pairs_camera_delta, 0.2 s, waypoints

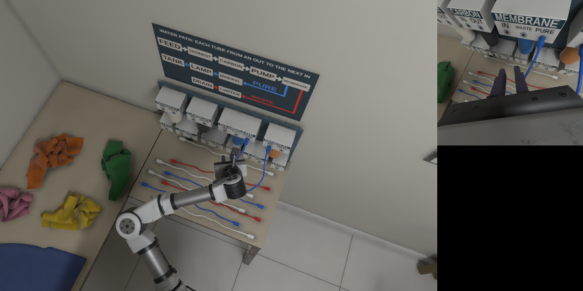R 33 48 1337, -8 -37 92, 99 -12 4, 19. Base. Camera 1535, -1 -40 -91

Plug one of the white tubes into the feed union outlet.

position x=-51 y=-1 z=+26 rotation rx=-0.1 ry=-4.4 rz=-9.1 | base forward=+0 left=+0 turn_left=+0.0
